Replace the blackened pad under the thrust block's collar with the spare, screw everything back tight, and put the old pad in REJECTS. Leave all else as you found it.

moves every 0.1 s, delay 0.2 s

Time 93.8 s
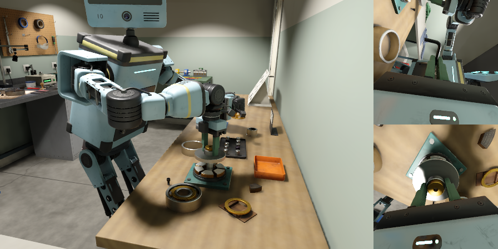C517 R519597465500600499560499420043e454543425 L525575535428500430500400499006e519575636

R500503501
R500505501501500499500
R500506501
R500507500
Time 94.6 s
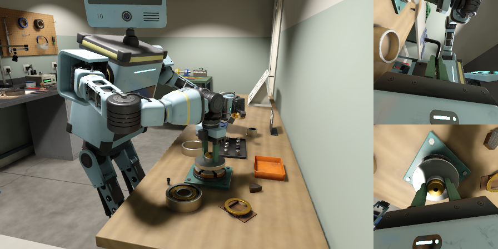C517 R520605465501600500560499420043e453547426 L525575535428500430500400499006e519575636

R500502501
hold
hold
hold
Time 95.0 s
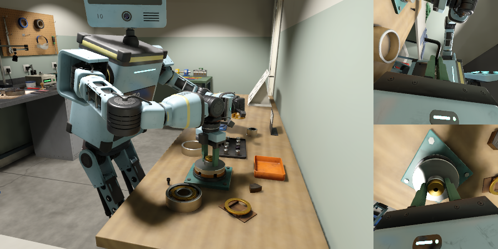C517 R520607465501600500561499420043e453548426 L525574535428500430500400499006e519575636

R500502501500500500519
hold
hold
hold
hold
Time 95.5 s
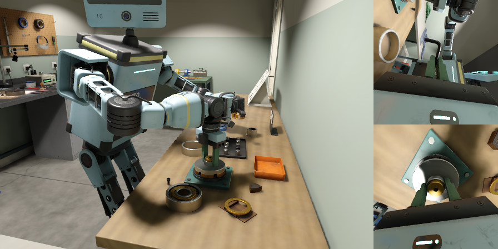C517 R520607465501600500561499420043e453548426 L524575535428500430500400499006e519575636

hold
hold
hold
R498499500
R498494500
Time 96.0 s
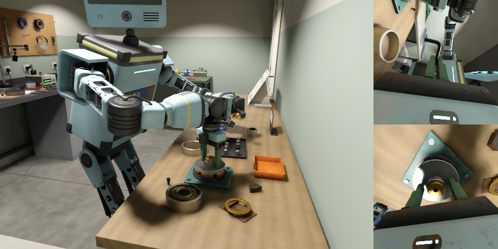C517 R520607465501600500561499421062e454548426 L525575535428500430501400499006e519575636

R498486499
R496478498
R488477495499500500468
R478482492
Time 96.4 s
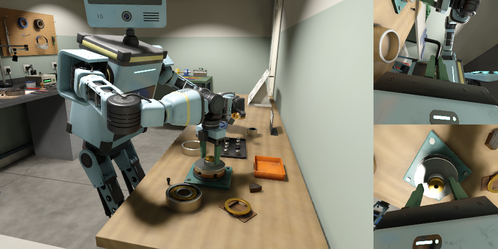C517 R519603465501600500561499420062e453547426 L525575535428500430500400499006e519575636

R467492488
R458501485
R453510483
R452515483500499501500e455500481
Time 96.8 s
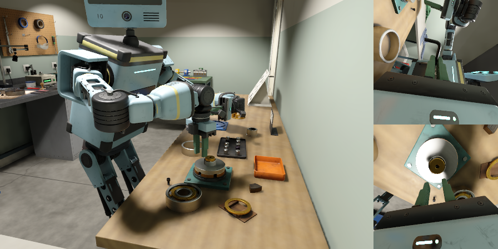C517 R508597461501600499561498420030e446544420 L525575535428500430500400499006e519575636

R455517484e456499484
R458517486
R466515488
R476511492
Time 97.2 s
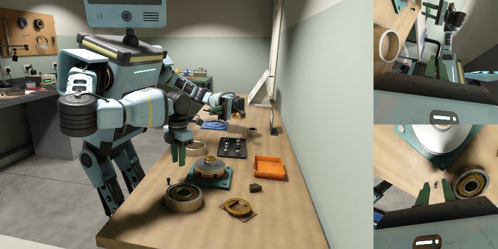C517 R488603454501600499561499421030e427544412 L525575535428500430500400499006e519575636

R487506495
R495502498
hold
R500500500
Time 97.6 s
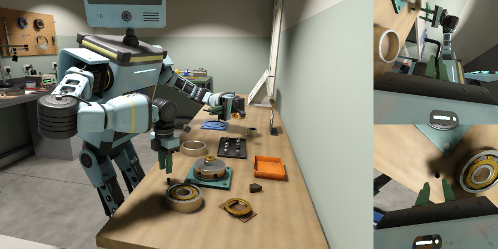C517 R479607451501600499561499421030e416545409 L525574535428500430500400499006e519575636

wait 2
R502504500
R505509500
R506513500
R506516500
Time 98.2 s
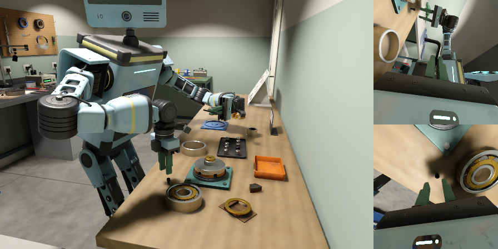C517 R479609451500600499561499421030e416545409 L525574535428500430500400499006e519575636

R504516500
R501513500
R500509500
R500505500
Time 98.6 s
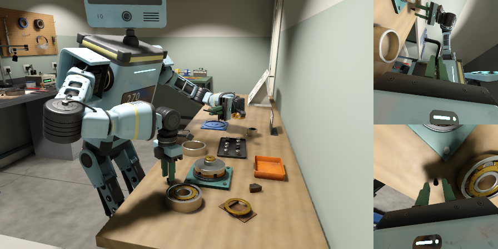C517 R481615451500600499561499421030e418548410 L525575535428500430500400499006e519575636

R501502500
hold
hold
R500500500500500500469
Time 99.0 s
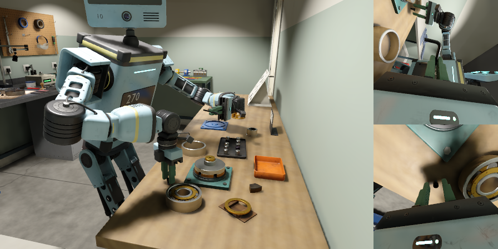C517 R482617451500600499561499421030e418549410 L525574535428500430500400499006e519575636

hold
hold
hold
hold
hold
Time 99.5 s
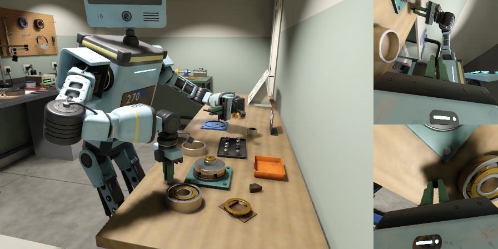C517 R482617451500600499561499421012e418549410 L525574535428500430500400499006e519575636

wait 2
R500496500500499500500
R502492501
R509485503500497500500
R517479506500494500500
R526473509499491500500
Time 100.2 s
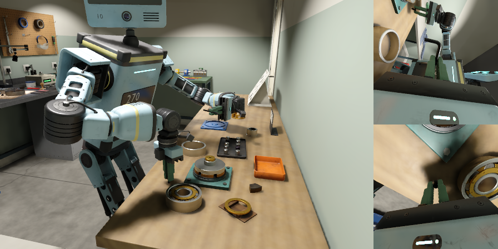C517 R483614452501600499563499423012e419548411 L525574535428500430500400499006e519575636

R533470513499488500500e536489508
R538468514500487500500
R539469514500487500500
R539473515500487500500
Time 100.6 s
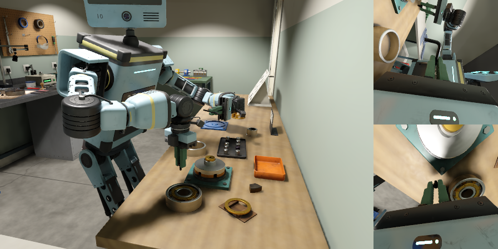C517 R497601456501600499575499434012e433544414 L525574535428500430500400499006e519575636

R540479516500486500500
R537490514500487500500
R531499512500490500500
R520505507500493500500
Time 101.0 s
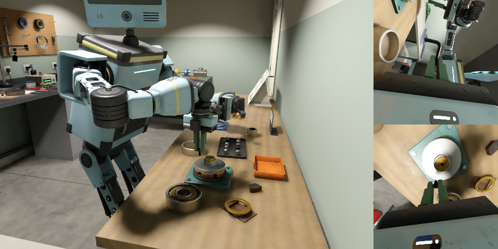C517 R512592462500600499585499448012e446541419 L525574535428500430500400499006e519575636

R510505503
R503504501500499499500
hold
R500501500
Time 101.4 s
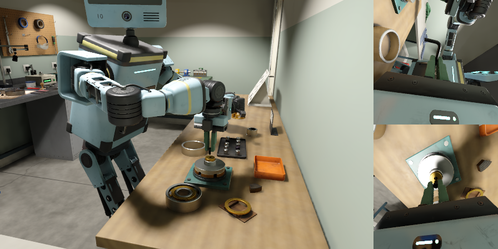C517 R520594465500600499590500456012e454541425 L525575535428500430500400499006e519575636

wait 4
R500501500
R501503501500500501500
R501505501
R501506501
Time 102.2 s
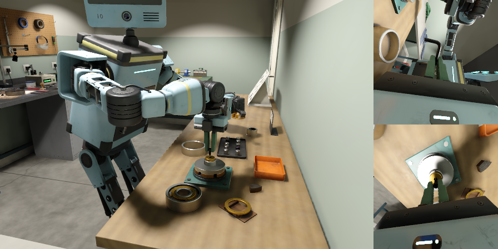C517 R520595465501600499590499456012e454541425 L525574535428500430500400499006e519575636

R501506501
R500507501
R500507500
R500506500
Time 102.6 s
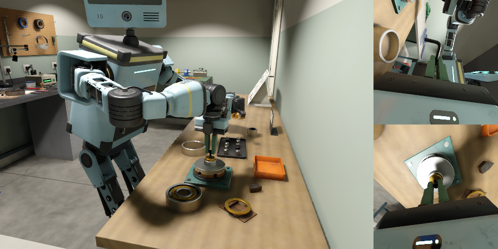C517 R520597465500600499590500456012e455543426 L525574535428500430500400499006e519575636

R500505500
R500504500
hold
R501501500500503500500
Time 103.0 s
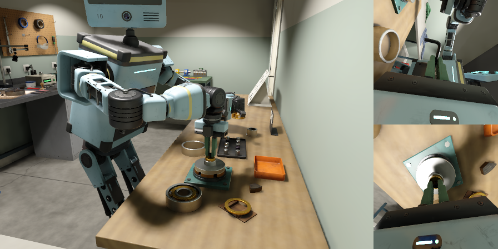C517 R520600465500600499590500456012e455544426 L525574535428500430500400499006e519575636

R501501500500517500500
R501501500500533500500
R501501499500542500500
R501501499500544500500
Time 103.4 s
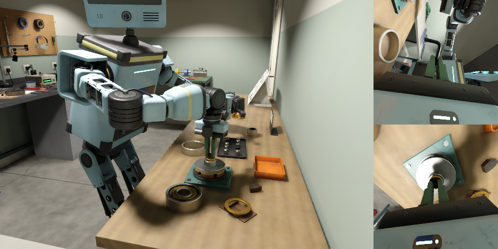C517 R520600465499600499581500441012e455545426 L525574535428500430500400499006e519575636

R501501499500543500500
R501501499500543500500e500501500
R501500499500544500500
R501500499500541500500
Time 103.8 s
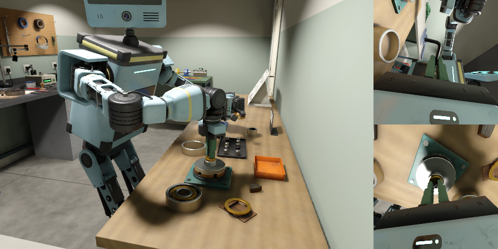C517 R520600465499600499538499408012e455546426 L525574535428500430500400499006e519575636

R500500500500525500500
R500500500500509499500
hold
hold
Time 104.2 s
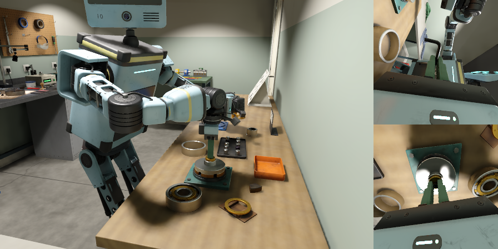C517 R520600465499600499485499401012e455547426 L525574535428500430500400499006e519575636

R501500500500500500512 L497500495501498501500
L494499489502494502500
R500496500 L489499481504490503500
R499490500 L486499474505486504500
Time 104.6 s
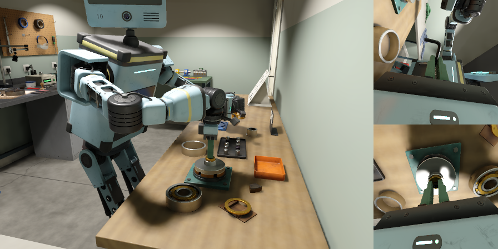C517 R520600465500600499484499401024e455547426 L524574533430500429501400498006e518576636

R498482500500497500500 L484501467505483505500
R497476500500494500500 L484502464504482505500
R496471499500490500500 L485502461503481505500
R495469499500487500500 L487504458502481504500
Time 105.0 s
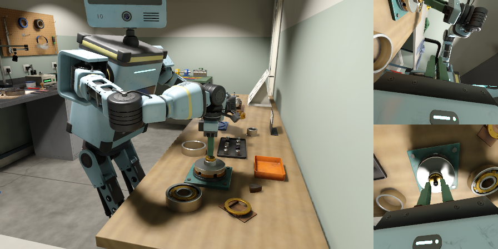C517 R520595465500600499487499401024e455544426 L518574521446502416509401493006e516578638

R495470498500486501500 L489507455502481503500
R495474499500487501500 L490509454501481502500
R497482499500490500500 L492507459500483501500
R498491500500494500500 L494506466499487500500
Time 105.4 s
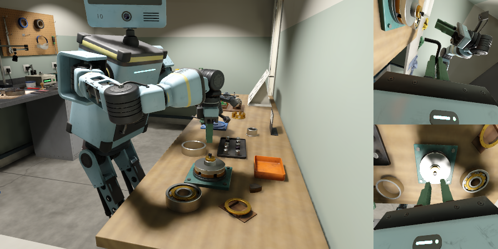C517 R518582464499600499506499400024e454537424 L512577503471502404516402493006e519578630

R499494500500497500500 L496506470499488500500e527468465
R499496500500498500500 L497508466500488500500
R499498500 L499510458500488499500
L499508454499490499500
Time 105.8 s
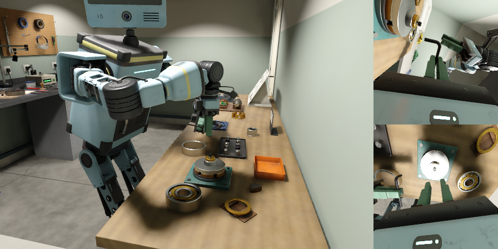C517 R517577464500600499514499401024e454536424 L509579490488500401518402498006e528569620

L499505456
L500503466500498500500e497500465
L501501478e498498477
L501500488
